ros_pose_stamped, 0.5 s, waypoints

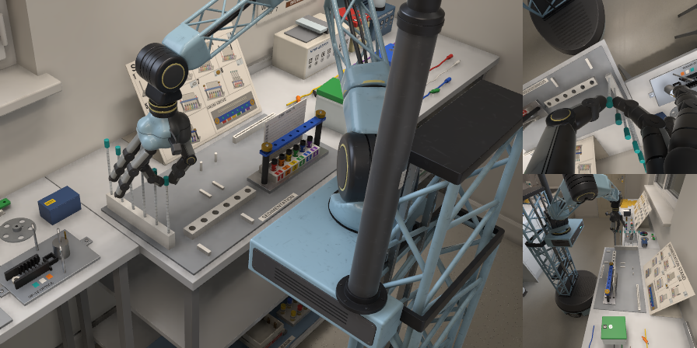R 497 147 1003, -1 0 -100, 49 87 0, 7, tips 0 -17 175, 30 109 168, 0 13 177, -30 111 168. Camera -419 969 1952, 49 -63 -60, -76 -65 6
pose: {position: {x: 0.4969, y: 0.1465, z: 1.0028}, orientation: {x: -0.255, y: -0.967, z: 0.000, w: 0.003}}
gripper: {position: 0.0070}
thumb: {thumb_x: 0.0000, thumb_y: -0.0169, thumb_z: 0.1750}
index: {index_x: 0.0303, index_y: 0.1095, index_z: 0.1680}
middle: {middle_x: 0.0000, middle_y: 0.0135, middle_z: 0.1772}
ring: {ring_x: -0.0303, ring_y: 0.1111, ring_z: 0.1679}

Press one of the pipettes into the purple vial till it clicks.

pose: {position: {x: 0.4965, y: 0.1445, z: 1.0473}, orientation: {x: -0.255, y: -0.967, z: 0.001, w: 0.003}}
gripper: {position: 0.0000}
thumb: {thumb_x: 0.0000, thumb_y: -0.0076, thumb_z: 0.1716}
index: {index_x: 0.0303, index_y: 0.0947, index_z: 0.1757}
middle: {middle_x: 0.0000, middle_y: -0.0022, middle_z: 0.1707}
ring: {ring_x: -0.0303, ring_y: 0.0994, ring_z: 0.1744}
